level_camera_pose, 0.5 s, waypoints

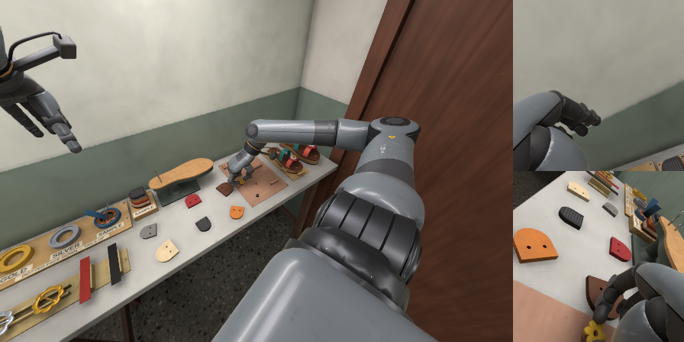R -63 519 476, 1 100 0, -92 1 -40, 7, tips 17 29 108, 25 60 109, 6 44 67, -13 40 59. L -393 199 310, 0 100 0, 77 0 -64, 96, tips 17 13 122, 29 -106 123, 6 -107 125, -18 -107 121. Camera 538, 0 70 72, 100 0 0
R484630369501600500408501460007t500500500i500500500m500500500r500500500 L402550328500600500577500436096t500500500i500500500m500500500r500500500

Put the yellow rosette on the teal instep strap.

R496620378501600500408501460000t501505498i500495497m500501496r500502497
